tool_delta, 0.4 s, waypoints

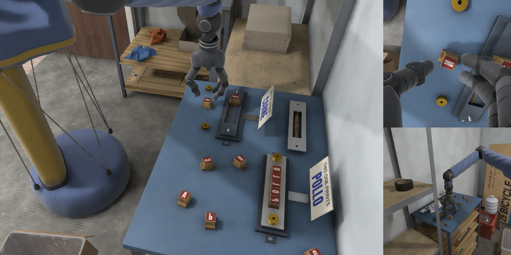R 48 693 889, -1 100 0, 100 1 1, 40, tips 0 -32 177, 15 30 178, -15 31 178. Base. Camera 761, -1 70 71, 100 1 0

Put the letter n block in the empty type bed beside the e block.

R502502522500500500493t500504500i500497500m500496499 B500500500
